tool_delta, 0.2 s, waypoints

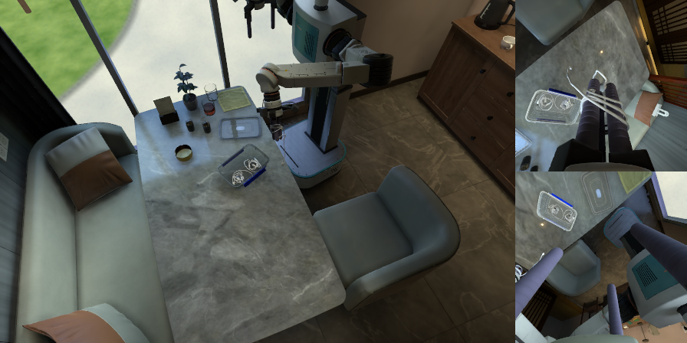R -36 780 1252, 0 100 0, -51 0 86, 116. L 35 993 810, 11 84 -53, -9 -52 -85, 12. Camera 2218, -4 84 54, 100 5 0

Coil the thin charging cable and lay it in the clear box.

R500500500500500500500 L507478506505521471495
